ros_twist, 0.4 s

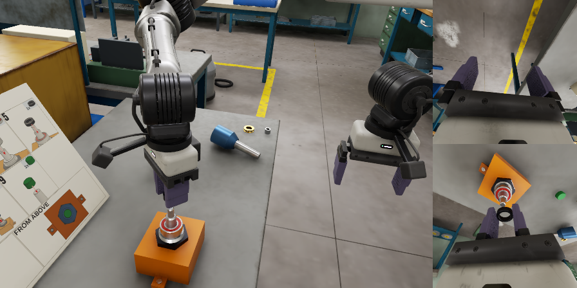R 568 -369 957, 0 0 -100, -71 -71 0, 29. L 448 -35 968, 0 0 -100, 0 -100 0, 94. Camera 960 -215 1319, -83 -17 -53, -23 97 4

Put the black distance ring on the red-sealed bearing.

right_twist: {linear: {x: 0.014, y: -0.001, z: -0.007}, angular: {x: 0.00, y: 0.00, z: 0.00}}
right_gripper: {position: 0.001}
left_twist: {linear: {x: 0.000, y: 0.000, z: 0.000}, angular: {x: 0.00, y: 0.00, z: 0.00}}
left_gripper: {position: 0.094}
